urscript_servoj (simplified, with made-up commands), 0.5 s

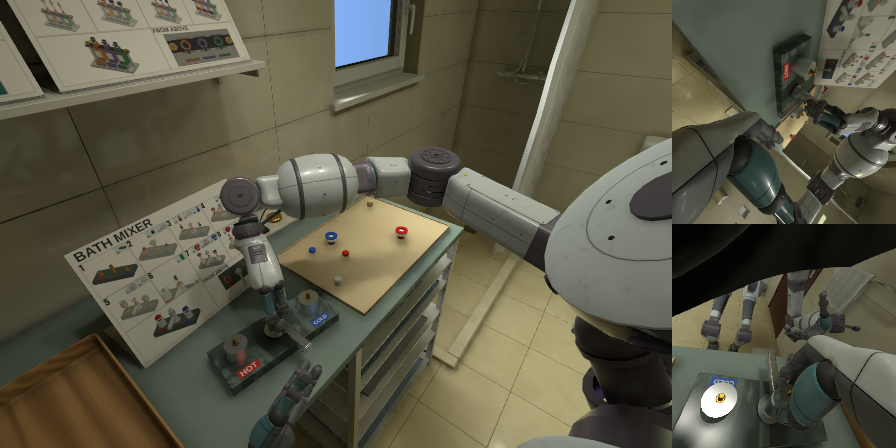R joints 131 16 -92 76 131 -91 -90, 708 83 918, 0 -2 -100, -87 50 -1, 27, tips 22 35 153, 34 79 155, 9 85 154. L joints 26 28 21 137 108 -71 114, 503 179 973, 7 -85 52, -45 44 78, 119, tips 21 14 152, 30 -130 154, 6 -130 154. Torso joints 288. Base. Camera 236 388 1504, 56 -61 -56, -75 -67 -1
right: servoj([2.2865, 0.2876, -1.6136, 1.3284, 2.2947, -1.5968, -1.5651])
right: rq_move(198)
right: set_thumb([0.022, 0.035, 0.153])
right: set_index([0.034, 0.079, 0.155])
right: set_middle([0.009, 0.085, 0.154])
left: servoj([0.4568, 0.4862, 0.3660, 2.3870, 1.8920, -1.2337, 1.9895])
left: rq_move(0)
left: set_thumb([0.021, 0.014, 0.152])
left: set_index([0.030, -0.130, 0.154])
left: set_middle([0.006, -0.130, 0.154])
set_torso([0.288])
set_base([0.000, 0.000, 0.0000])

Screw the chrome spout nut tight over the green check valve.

right: servoj([2.4192, 0.5145, -1.7732, 1.6968, 2.1022, -0.8966, -0.5890])
right: rq_move(231)
right: set_thumb([0.023, 0.051, 0.149])
right: set_index([0.033, 0.069, 0.152])
right: set_middle([0.008, 0.077, 0.151])
left: servoj([0.4593, 0.4851, 0.3661, 2.3859, 1.8923, -1.2351, 1.9908])
set_base([0.000, 0.000, 0.0002])
